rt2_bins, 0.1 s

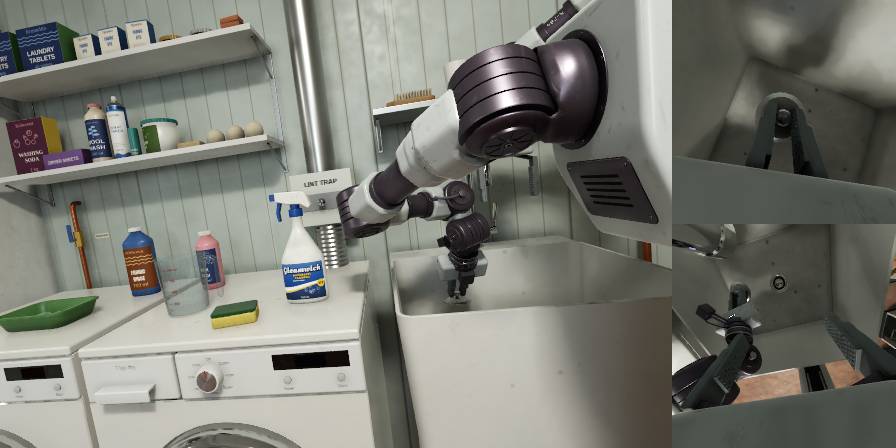R 511 60 493, 0 0 -100, 0 -100 0, 104. L 555 197 239, 55 8 -83, 14 -99 0, 20. Camera -364 356 562, 98 15 -10, 13 -98 -13

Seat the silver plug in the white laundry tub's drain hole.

0 128 128 128 128 128 128 0 123 117 114 128 128 128 255
